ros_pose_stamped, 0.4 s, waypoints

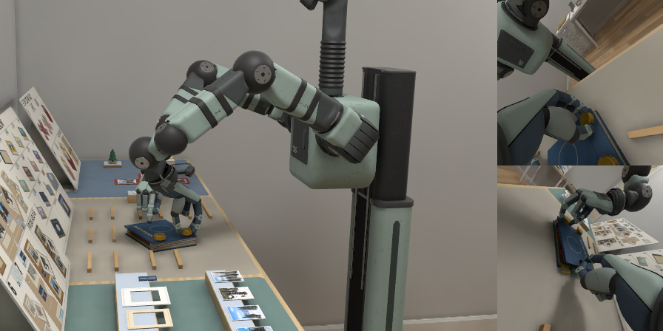R 521 76 16, 7 20 -98, 34 92 21, 0, tips 28 66 79, 24 93 102, 5 34 54, -8 31 49. L 458 237 37, 1 -1 -100, 90 44 1, 18, tips 12 -24 104, 20 -55 105, 5 -54 105, -9 -36 47. Base. Camera 655 1667 469, -22 -96 -19, -97 22 3
right_pose: {position: {x: 0.5214, y: 0.0757, z: 0.0157}, orientation: {x: 0.173, y: 0.979, z: 0.104, w: 0.019}}
right_gripper: {position: 0.0000}
right_thumb: {thumb_x: 0.0278, thumb_y: 0.0660, thumb_z: 0.0794}
right_index: {index_x: 0.0244, index_y: 0.0927, index_z: 0.1017}
right_middle: {middle_x: 0.0046, middle_y: 0.0335, middle_z: 0.0538}
right_ring: {ring_x: -0.0084, ring_y: 0.0314, ring_z: 0.0494}
left_pose: {position: {x: 0.4576, y: 0.2369, z: 0.0371}, orientation: {x: 0.529, y: 0.849, z: -0.001, w: 0.007}}
left_gripper: {position: 0.0176}
left_thumb: {thumb_x: 0.0116, thumb_y: -0.0242, thumb_z: 0.1044}
left_index: {index_x: 0.0204, index_y: -0.0547, index_z: 0.1053}
left_middle: {middle_x: 0.0052, middle_y: -0.0541, middle_z: 0.1053}
left_ring: {ring_x: -0.0086, ring_y: -0.0357, ring_z: 0.0473}
base: {forward: 0.0000, left: 0.0000, turn_left: 0.000}

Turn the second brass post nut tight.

right_pose: {position: {x: 0.5197, y: 0.0729, z: 0.0072}, orientation: {x: 0.176, y: 0.980, z: 0.088, w: 0.018}}
right_thumb: {thumb_x: 0.0272, thumb_y: 0.0667, thumb_z: 0.0796}
right_index: {index_x: 0.0223, index_y: 0.0815, index_z: 0.1050}
right_middle: {middle_x: 0.0046, middle_y: 0.0335, middle_z: 0.0537}
right_ring: {ring_x: -0.0084, ring_y: 0.0314, ring_z: 0.0493}
left_pose: {position: {x: 0.4560, y: 0.2394, z: 0.0375}, orientation: {x: 0.540, y: 0.842, z: 0.000, w: 0.003}}
left_gripper: {position: 0.0210}
left_thumb: {thumb_x: 0.0115, thumb_y: -0.0228, thumb_z: 0.1038}
left_index: {index_x: 0.0207, index_y: -0.0571, index_z: 0.1055}
left_middle: {middle_x: 0.0052, middle_y: -0.0564, middle_z: 0.1051}
left_ring: {ring_x: -0.0086, ring_y: -0.0352, ring_z: 0.0476}
base: {forward: 0.0000, left: -0.0001, turn_left: 0.000}
